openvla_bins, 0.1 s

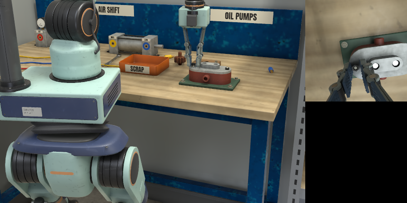R 143 -144 1491, 2 93 37, 96 8 -27, 19. Camera 487, -2 -93 -36

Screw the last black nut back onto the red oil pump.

128 128 128 127 89 113 35
